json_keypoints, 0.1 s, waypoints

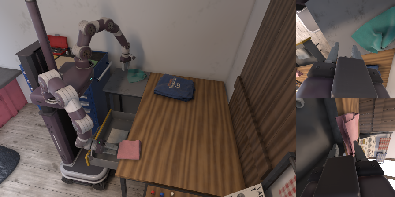R 404 -242 805, 95 12 -28, 28 3 96, 49. L 268 521 971, -3 -5 -100, 51 86 -6, 43. Base. Camera 721 -936 1865, -12 76 -64, 98 18 3
{"right": {"points": [289.4, -255.4, 838.9, 394.2, -242.6, 772.3, 413.4, -240.4, 838.7]}, "left": {"points": [271.4, 526.8, 1090.5, 283.5, 548.0, 968.9, 251.6, 493.9, 972.5]}, "base": [0.0, 0.0, 0.000]}

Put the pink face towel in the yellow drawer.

{"right": {"points": [293.2, -253.8, 838.9, 398.1, -241.5, 772.3, 417.3, -240.3, 838.7]}, "left": {"points": [271.2, 526.9, 1090.1, 283.3, 548.2, 968.5, 251.4, 494.1, 972.2]}, "base": [0.0, -0.6, 0.000]}
